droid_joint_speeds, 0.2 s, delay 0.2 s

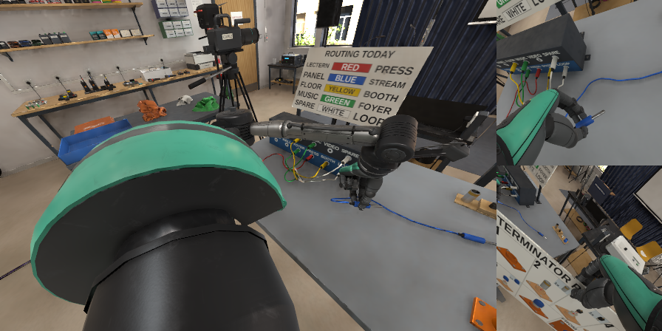R joints 137 45 -123 54 -42 80 141, 584 -331 371, -6 0 -100, 71 70 -4, 0, tips 16 40 125, 22 53 126, 5 51 123, -12 48 122, -27 49 108. L joints 67 66 -63 125 62 -103 110, 422 245 99, -13 -27 -95, -52 -80 30, 9, tips 15 -34 124, 24 -59 125, 6 -59 125, -10 -43 55, -22 -42 51. Torso joints 273. Base. Head 69 37. Camera 75 80 478, 23 74 -63, 93 -36 -9

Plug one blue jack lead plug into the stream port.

[-0.03, -0.02, 0.00, -0.05, 0.01, 0.01, -0.02, 1.00, 0.000, 0.000, 0.000, 0.000, 0.000, 0.000, 0.000, 0.000, 0.000, 0.000, 0.000, 0.000, 0.000, 0.000, 0.000, 0.00, -0.02, 0.00, -0.02, -0.01, 0.00, -0.01, 1.00, -0.006, 0.002, 0.001, 0.000, 0.000, 0.000, 0.000, 0.000, 0.000, 0.000, 0.000, 0.000, 0.000, 0.000, 0.000, 0.000, -0.051, 0.135, 0.39, 0.00, 0.00]
